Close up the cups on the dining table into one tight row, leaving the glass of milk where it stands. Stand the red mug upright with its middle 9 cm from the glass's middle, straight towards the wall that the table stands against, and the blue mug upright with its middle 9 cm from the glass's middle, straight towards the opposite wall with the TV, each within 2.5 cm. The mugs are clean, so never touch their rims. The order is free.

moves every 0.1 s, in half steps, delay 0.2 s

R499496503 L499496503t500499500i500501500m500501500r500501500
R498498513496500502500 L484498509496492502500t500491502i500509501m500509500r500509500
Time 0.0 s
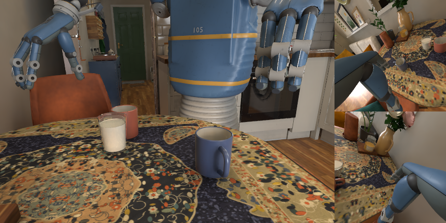C518 R404528436500600500442500418154t526483696i537667699m507668700r478668694e457379527 L564522381500600500558500582154t526517696i537333698m507332700r478331694e618361451

R495498528491500505500 L457502517491480505500t500489502i500512501m500512500r500512500
R491498546489500506500 L430506526489468506500t500484501i500514501m500512500r500512500e324498524
R483498561 L406508533492460502500t500488500i500512500m500512500r500512500e292504540
R481498570 L395510534496454500500t500490500i500512500m500512500r500512500e283514553
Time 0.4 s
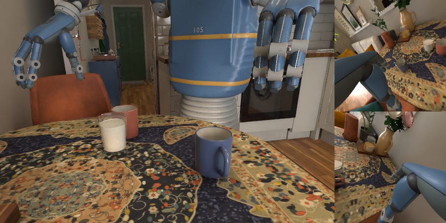C518 R403528438498600498442497418154t526483696i537667698m507668700r478668694e456378528 L561522381498600498553503585139t527508698i537344700m507342700r478341694e613360452

R479498575 L391514534499452498500t500491500i500510500m500512500r500512500e285526569
R480496577 L394516535499454498500t500495500i500505500m500505500r500505500e294534582
R480498577 L398514535499456498500t500497500i500502500m500504500r500504500e307544593
R482498571 L407512534498460501500t500501500m500501500e322550600
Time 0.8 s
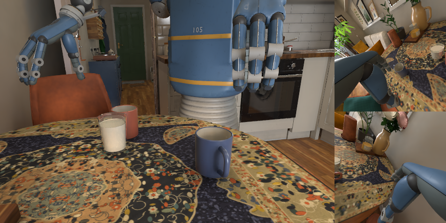C518 R400528448496600495443493418154t526483696i537667698m507668700r478668694e450374535 L545524385498600495529505595111t527494698i537358700m507356699r478356694e582360460

R486498558 L424508527498470501500t500496500i500503500m500502500e355548590
R489498542 L442506522498478501500t500498500i500501500e390544573
R495498532 L457504514498484501500t500496500i500502500m500502500e413542558
R495496525 L467504511500486500500t500491500i500505500m500504500e425542554
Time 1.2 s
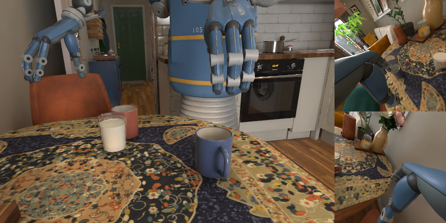C518 R397528459497600494442494418154t526483696i537667698m507668700r478668694e444372542 L531526390500600495508505600107t527492698i537360700m507358700r478358694e554366476

R497496524 L470502507498488501500t500501500i500499500m500501500e436538546
R497496524 L468500508498488501500m500499500e454532532
R495496525 L467500511498486501500e467524518
R494496523 L465502512500486500500e478520505
